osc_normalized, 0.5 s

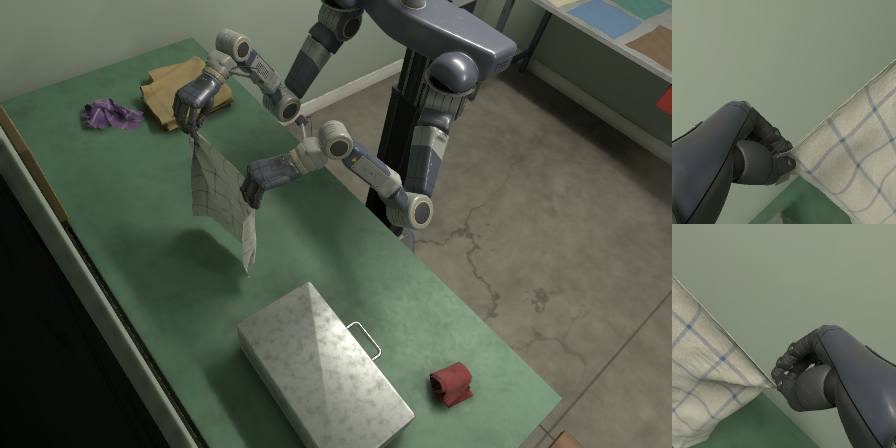R 621 -128 1157, 40 13 -91, 86 29 42, 0, tips 16 50 120, 23 55 125, 3 55 124, -13 52 122, -28 54 110. L 621 130 1159, 40 -13 -91, -86 28 -42, 0, tips 14 -42 125, 22 -50 126, 4 -49 125, -13 -47 122, -28 -49 109. Base. Camera 986 754 2041, -43 -41 -80, -77 63 10

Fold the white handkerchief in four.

[0.198, 0.001, -0.061, 0.000, 0.000, 0.000, 1.00, 0.000, 0.000, 0.000, 0.000, 0.000, 0.000, 0.000, 0.000, 0.000, 0.000, 0.000, 0.000, 0.000, 0.000, 0.000, 0.202, 0.000, -0.065, 0.000, 0.000, 0.000, 1.00, 0.000, 0.000, 0.000, 0.000, 0.000, 0.000, 0.000, 0.000, 0.000, 0.000, 0.000, 0.000, 0.000, 0.000, 0.000, 0.000, 0.000, 0.000]
